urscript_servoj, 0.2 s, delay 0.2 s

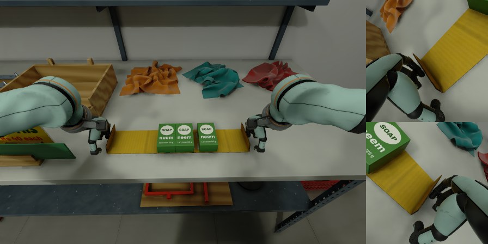R joints 95 73 -72 114 100 -89 91, 554 -198 25, -24 0 -97, 97 1 -24, 31, tips 13 9 91, 13 70 92, 5 36 63. L joints 88 77 -64 116 100 -92 92, 547 222 26, -24 -1 -97, -97 -2 24, 31, tips 13 -9 91, 13 -69 91, 5 -37 63. Torso joints 106. Base. Head 0 26. Camera 257 0 404, 71 0 -70, 0 -100 0
servoj([1.6644, 1.2828, -1.2483, 1.9896, 1.7428, -1.5533, 1.5916]) # right
rq_move(157) # right
set_thumb([0.013, 0.009, 0.091]) # right
set_index([0.013, 0.070, 0.092]) # right
set_middle([0.005, 0.036, 0.063]) # right
servoj([1.5445, 1.3354, -1.1150, 2.0259, 1.7414, -1.6136, 1.6026]) # left
rq_move(157) # left
set_thumb([0.013, -0.009, 0.091]) # left
set_index([0.013, -0.069, 0.091]) # left
set_middle([0.005, -0.037, 0.063]) # left
set_torso([0.106])
set_base([0.000, 0.000, 0.0000])
set_head([-0.0019, 0.4470])

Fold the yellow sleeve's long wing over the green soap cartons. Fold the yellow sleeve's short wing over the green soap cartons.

servoj([1.6156, 1.2881, -1.2524, 1.9913, 1.6873, -1.5133, 1.5740]) # right
rq_move(158) # right
set_index([0.013, 0.069, 0.091]) # right
set_middle([0.005, 0.037, 0.063]) # right
servoj([1.4943, 1.3399, -1.1183, 2.0256, 1.6851, -1.5697, 1.5810]) # left
set_index([0.013, -0.068, 0.091]) # left
set_middle([0.005, -0.036, 0.063]) # left
set_base([0.000, 0.000, -0.0001])
